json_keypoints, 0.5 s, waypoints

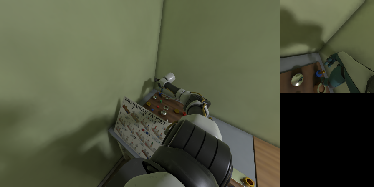R 374 -743 95, 0 -1 -100, 69 -73 0, 41, tips 15 19 125, 24 74 126, 7 74 125, -10 41 66, -21 39 60. Base. Head -48 42. Camera 47 -70 689, 50 -55 -67, -74 -67 0
{"arm": {"points": [374.5, -741.9, 214.7, 353.6, -720.5, 94.6, 395.2, -764.7, 94.8], "thumb": [14.6, 18.7, 124.5], "index": [23.8, 74.4, 125.6], "middle": [6.6, 74.4, 125.2], "ring": [-9.6, 40.5, 66.2], "little": [-21.3, 39.2, 59.8]}, "base": [0.0, 0.0, 0.000], "head": [-0.837, 0.733]}

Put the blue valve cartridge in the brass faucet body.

{"arm": {"points": [373.9, -742.8, 159.1, 353.7, -720.5, 39.0, 395.3, -764.7, 39.2], "thumb": [14.2, 19.3, 124.3], "index": [23.8, 74.6, 125.7], "middle": [6.5, 73.8, 125.3], "ring": [-9.7, 40.8, 66.4], "little": [-21.7, 38.7, 59.9]}, "base": [0.0, -0.1, 0.000], "head": [-0.835, 0.733]}
